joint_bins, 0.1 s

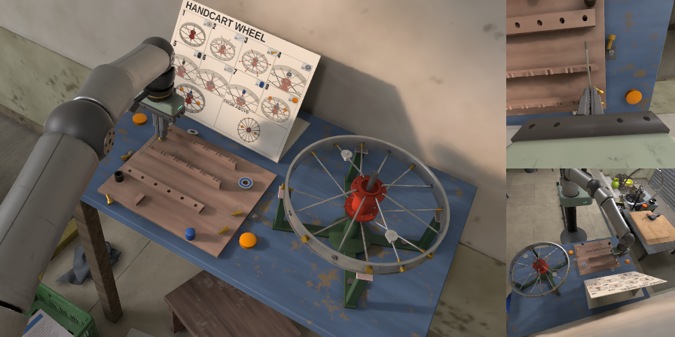R joints -16 76 4 37 -4 68 19, 731 218 41, 0 0 -100, 1 100 0, 1. Torso joints 550. Camera 37 -334 916, 61 26 -75, 48 -87 9

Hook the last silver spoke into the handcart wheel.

129 121 126 135 128 128 134 1 128
